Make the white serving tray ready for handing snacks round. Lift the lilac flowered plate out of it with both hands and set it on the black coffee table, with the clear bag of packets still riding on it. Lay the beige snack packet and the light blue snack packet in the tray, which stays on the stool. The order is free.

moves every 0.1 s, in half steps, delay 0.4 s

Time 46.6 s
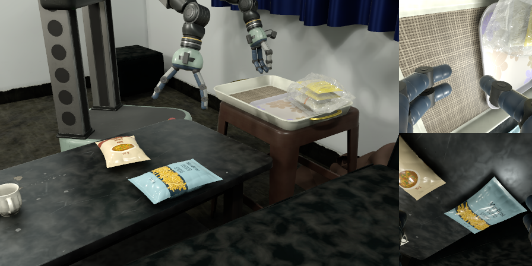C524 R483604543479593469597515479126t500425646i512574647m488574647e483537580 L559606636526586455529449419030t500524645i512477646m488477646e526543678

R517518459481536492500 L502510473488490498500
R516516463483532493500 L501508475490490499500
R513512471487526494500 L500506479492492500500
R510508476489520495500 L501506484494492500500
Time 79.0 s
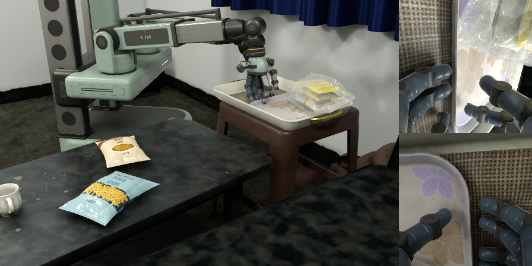C524 R549625604508599487447515583029t500476646i512522647m488523646e522568622 L562621615540565435534424445030t500524645i512477646m488477646e519582672

hold
R500500500t500505500
Rt500505500i500494500m500495500
R500502500t500505500i500494500m500495500
R499502502t500505500i500494500m500495500
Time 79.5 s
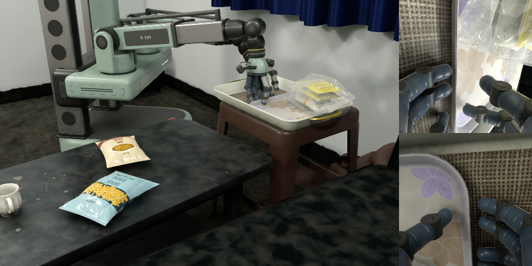C524 R549625604508599487447515583025t500478646i512520647m488521646e522568622 L562621615541564435534423445030t500524645i512477646m488477646e519582672

R499502502t500505500i500494500m500495500
Rt500505500i500494500m500495500
Rt500505500i500494500m500495500
Rt500505500i500499500m500495500
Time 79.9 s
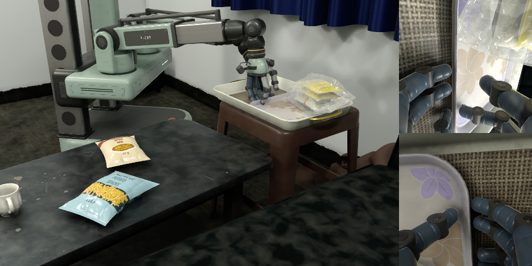C524 R549626604508599487447515583013t500485646i512513647m488515647e522568622 L562621615541564435534424445030t500524645i512477646m488477646e519582672

Rt500503500m500495500
Rt500502499i500497499m500499500
Rt500509496i500490496m500494497
R502494501t500516491i500484493m500488494
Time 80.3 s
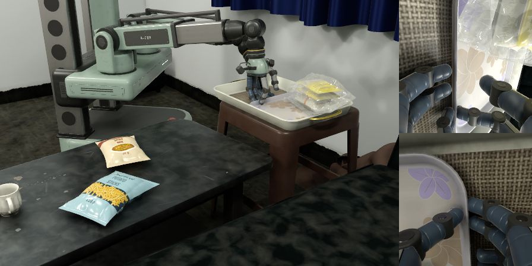C524 R549626604508599487447515583002t500490646i512508647m488510647e522568622 L562621615541564435534423445030t500524645i512477646m488477646e519582672

R503484499t500521488i500481491m500484492
R503476499
R501472498m500484492
R500472500t500519490
R500474500
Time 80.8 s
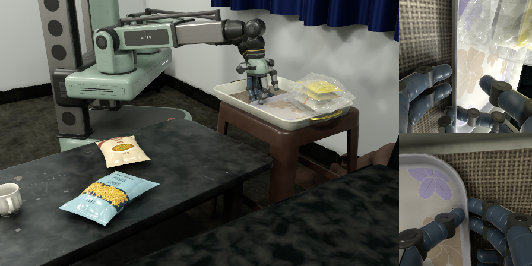C524 R549626604508599487447515583000t500492645i512508647m488508647e522568622 L562621615541564435534424445030t500524645i512477646m488477646e519582672

R500482500
hold
R500494500
hold
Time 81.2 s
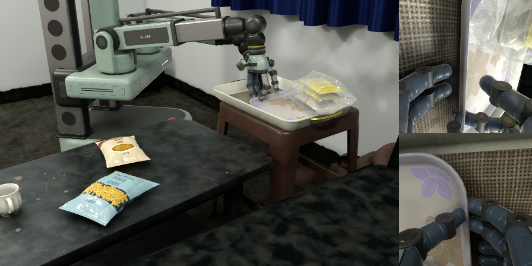C524 R549622603508599487447515583000t500493645i512507647m488508646e522565622 L562621615541564435534424445030t500524645i512477646m488477646e519582672

hold
L507498492t500495500i500505500m500505500
L512498481
L517500474496500499500
R499496502 L516500476493500496500t500495500i500505500m500505500
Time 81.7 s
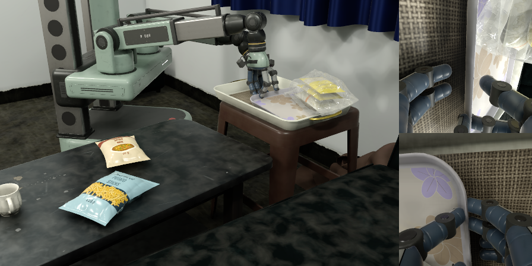C524 R549620603508599487447515583000t500492645i512507647m488508646e522564622 L562621615541564435534424445030t500524645i512477646m488477646e519582672

R499494502 L509502486488500492500i500505500m500505500
R500492500 L504504495483500488500t500495500i500499500
R500492500 L500504500481500488500t500495500i500499500m500499500
R500490500 L499502502479500487500t500495500
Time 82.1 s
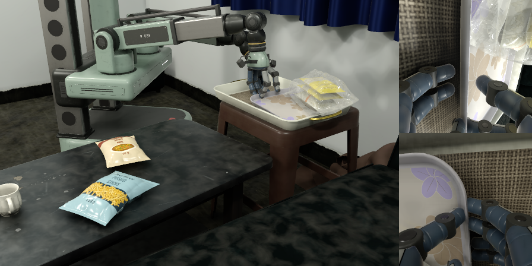C524 R549620603508599487447515583000t500492645i512507647m488508646e522563622 L564621612541564435534423446021t500520645i512481646m488481646e521582669

R500490500 L499502502479500487500t500495500
R500488500 L499500502476500484500t500495500
R500488500 L497498501472500483500t500495500
R500486500 L497496501469500480500t500495500
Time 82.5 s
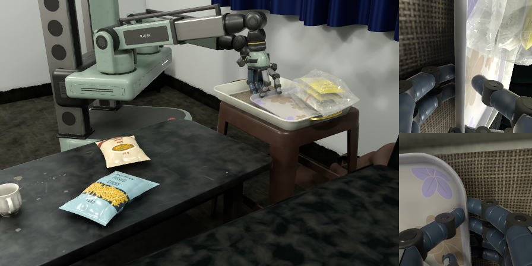C524 R549619603508599487447515583000t500492645i512507647m488508646e522563622 L565622610544556430530417453014t500514645i512482647m488485647e520587670

R500484500 L499494502469500480500t500498499i500502500m500503500
R500482500 L500492500470500482500t500491495i500509497m500509497
R499482502 L502490501474498483500t500483490i500516494m500516494
R499478502 L502482501478498485500t500479486i500518492m500517492
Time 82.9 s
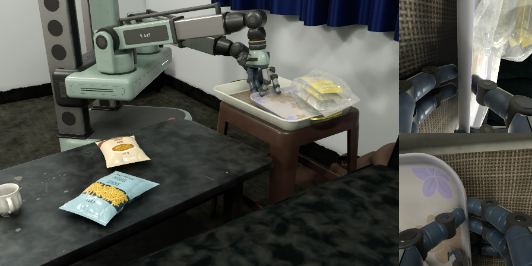C524 R549618603508599487447515583000t500492645i512507647m488508646e522562622 L565622610548541423522409465008t500508645i512484646m488484646e518594675

R499468502 L501472503479498487500t500480488m500515494
R499456502 L502456501478500485500
R490446499500502500500 L495440496478502485500t500482489i500519492
R472440489500504500500i500485493 L479432485481504486500
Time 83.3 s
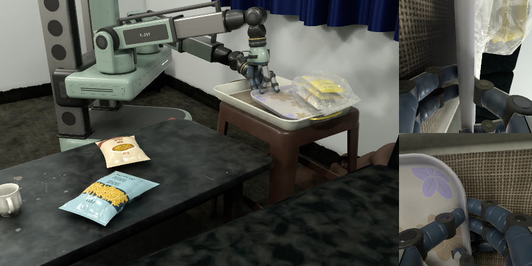C524 R549616603508599487447515583000t500492645i512506646m488508646e522560622 L565620610551523417512403481000t500504644i512487646m488489645e515602678

R449446476501508498500 L457438470485508489500
R423466459501512498500 L431458453490512493500
R405486449502514501500 L413478442493514496500
R396498445502514501500 L405488435495516496500
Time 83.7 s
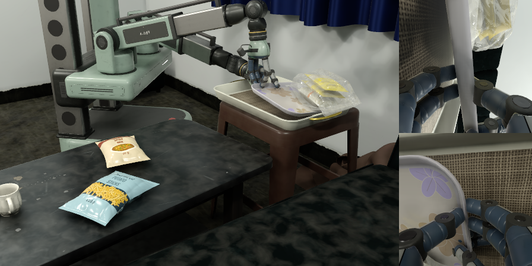C524 R549609603508599487447515584000t500492645i512506646m488508646e522555622 L564615610553510416506401492000t500504644i512485645m488488645e514604678

R394500444500516500500 L403492434495516496500
R396500445500516500500 L403492434497516497500
R396500445500516500500 L403492434497516497500
R396500445500516500500 L403492434497518497500
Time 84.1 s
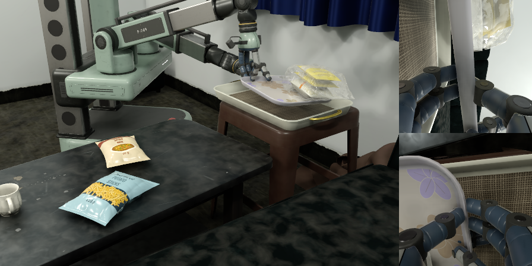C524 R538603597508599486453516587000t500492645i512506646m488508646e513549618 L554608603548504413503400497001t500505644i512486645m488489645e508601675

R396500445500516500500 L403492434495518496500
R396500445499516502500 L401494434495518496500
R396500445501516503500 L401494434495516496500
R396500445500516500500 L401494434497518497500
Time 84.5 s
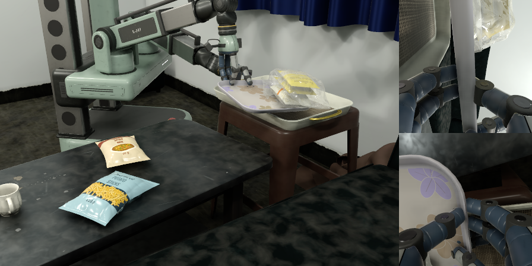C524 R520603588506599486461516591000t500492645i512506646m488508646e497550611 L536608592540504409503400497001t500505644i512486645m488488645e497601668

R396500445500516500500 L404492432496518499500
R398500445500516500500 L404492432494518498500
R403512447500514500500 L409504436494516498500
R414536454500512500500 L419528443494514498500
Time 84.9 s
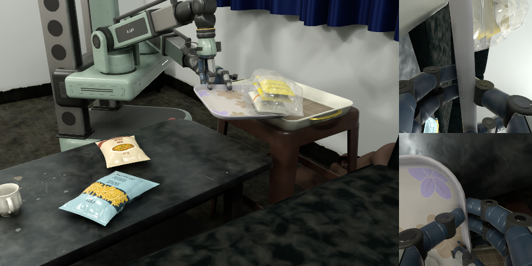C524 R502603578505599485470515594000t500492645i512506646m488508646e483551604 L519608580531504405502400497001t500505644i512486645m488488645e487602660

R435566465499510502500 L440558458496510499500
R462590482 L466584475
R483602493 L486596490497504497500
R494600498 L499594497501502498500
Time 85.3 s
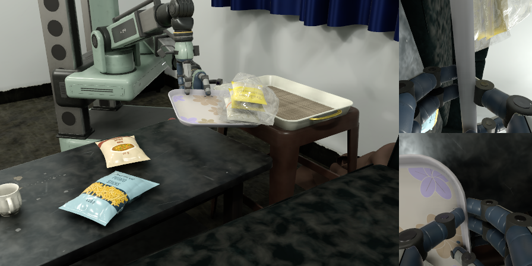C524 R485604568504599485479515597000t500492645i512506646m488508646e469552597 L501609569522504402502400497001t500505644i512486645m488488645e478602651

R497590501i500486493m500484491 L503582499504502499500
R499574502 L503568499508500500500
R499560502 L503554499514502502500
R500544500 L502540501520502504500
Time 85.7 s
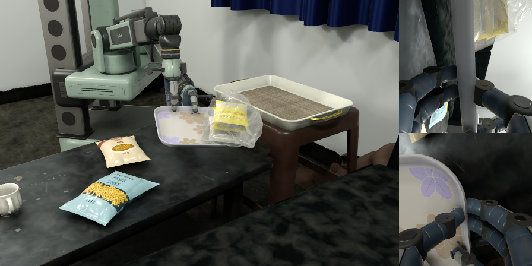C524 R476618563502599485483515597000t500492645i512506646m488508646e462563594 L493623563518504402502400496001t500505644i512486645m488488645e474614646

R501532498 L502526501524502503500
R501520498 L503516499522500503500
R502514501 L503508499520500502500
R501510503 L502506501520500504500
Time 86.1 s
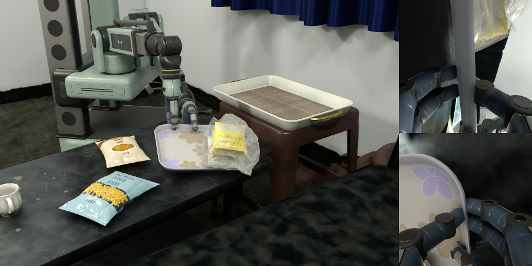C524 R476632563502599485483515597000t500492645i512506646m488507646e462574594 L493637563517511402502401489001t500505644i512486645m488488645e474622645

R501508503 L502504501522500505500
R502506501 L502502501524500505500
R502504501 L503502499526498504500
hold
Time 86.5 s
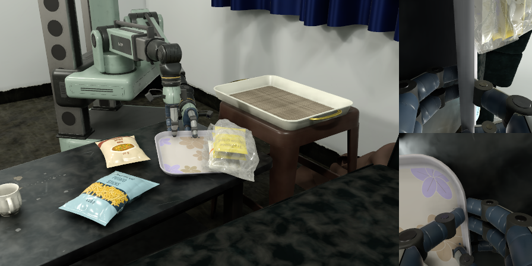C524 R476637563502599485483516597000t500492645i512506646m488508646e462578594 L493641563516526405504403475000t500503642i512489645m488490645e475618644

L502500501510498501500
L501500503
hold
hold
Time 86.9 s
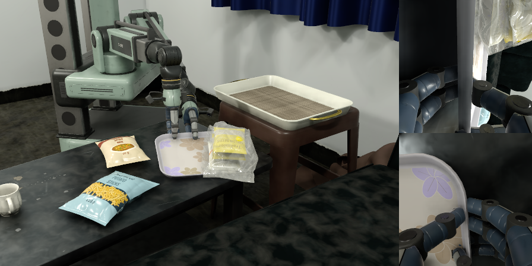C524 R476639563502599485483516597000t500492645i512507646m488508646e462580594 L493643563515540409507408461000t500503642i512489645m488490645e475613641

hold
hold
hold
hold
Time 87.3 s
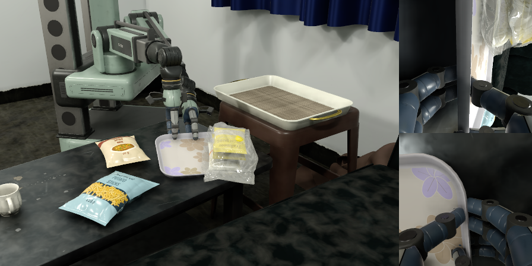C524 R476639563502599485483516597000t500492645i512507646m488508646e462580594 L493643563515544411508410457000t500503642i512489645m488490645e475611640

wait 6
L501496503t500484492i500515493m500512495
L501494503t500493497i500507497m500506498
L501490503t500501500i500499500m500499500
L502490501t500503500i500498500m500498500
L502488501t500504500i500496500m500496500
L501488504t500518501i500487500m500487500
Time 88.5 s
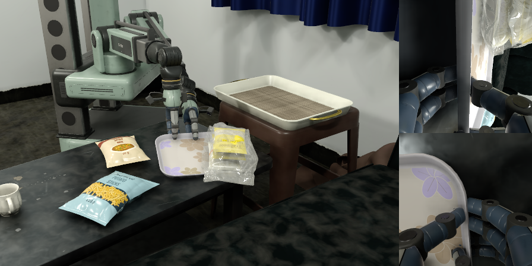C524 R476639563502599485483516597000t500492645i512507646m488508646e462580594 L493643563515544411508410457000t500503643i512489645m488490645e475611640

L497490516502500501500t500519502i500484500m500483500
L494492532t500516502i500485500m500485500
L493492542504500501500t500508501i500496500m500496500
R499498502 L492494546i500501501m500501501
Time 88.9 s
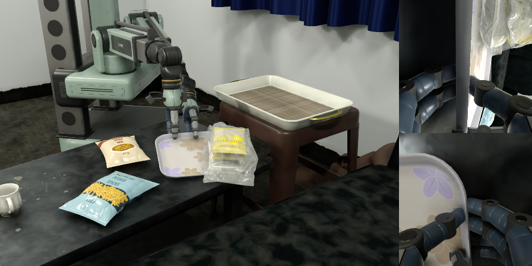C524 R476639563502599485483516597000t500492645i512507646m488508646e462580594 L493642563515544411508410457004t500506643i512485646m488485646e475610640

R499506502 L492494546504500501500t500502500m500503501
R499516502 L493494542
R501522503 L495496530
R501524503 Li500501500
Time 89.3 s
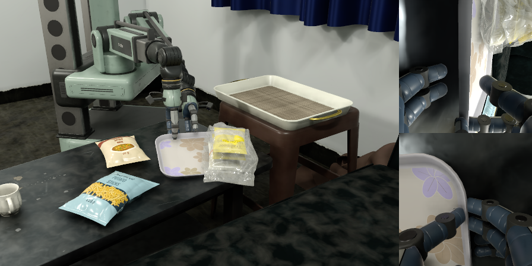C524 R476639563502599485483516597000t500492645i512507646m488508646e462580594 L492641568515545412508411455035t500525645i512472646m488472646e475608644

R501524503
R499524504
R499516504
hold
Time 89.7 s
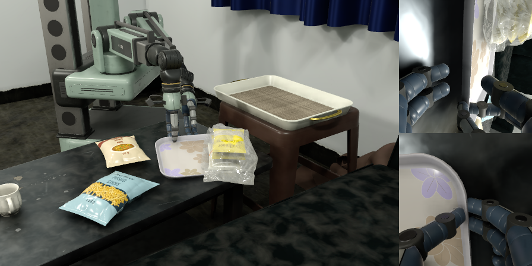C524 R476642563502599485483516597000t500492645i512507646m488508646e462582594 L491640575515546413508411454034t500526645i512474647m488475647e473606651

hold
hold
hold
hold
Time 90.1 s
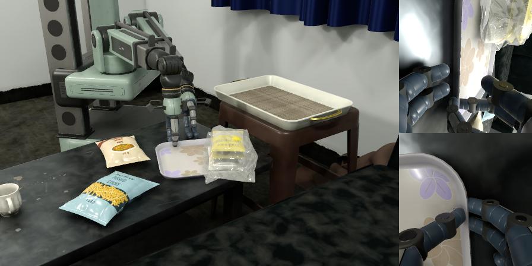C524 R476646563503599484483516597000t500493645i512507647m488508646e462585595 L491640575515547413508411454034t500526645i512475647m488475647e473607651

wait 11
R500498500t500510495i500491496m500491496 L503478503506500500500
Rt500501500i500499500m500499500 L507458504514500502500
Rt500498500i500502500m500502500 L510432507522500505500
Rt500496500i500504500m500504500 L515414511527500506500
